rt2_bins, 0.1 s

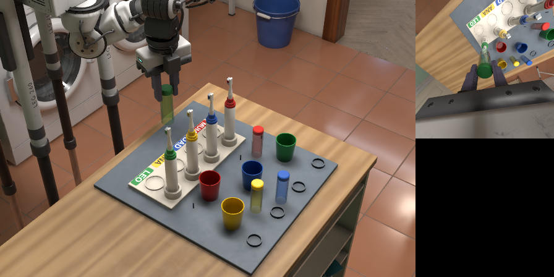R 638 -148 352, 0 0 -100, 35 94 0, 30. Base. Camera 1347 -956 1151, -45 61 -66, 81 59 -1

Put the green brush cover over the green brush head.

0 128 128 128 128 128 128 195 128 128 128
